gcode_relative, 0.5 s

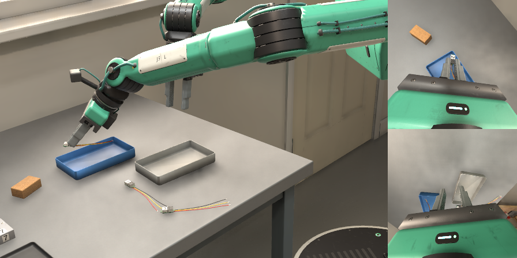R 636 88 118, 12 17 -98, -79 61 1, 34. L 890 143 72, 66 -10 -75, -15 -99 1, 11. Camera 739 1360 631, -10 -90 -42, -99 13 -5

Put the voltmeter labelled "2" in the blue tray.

T1 G91 G1 X0.0 Y0.5 Z-0.3
T2 G91 G1 X2.0 Y1.9 Z-42.6 A0.2 B-0.1 C0.0 S8.0
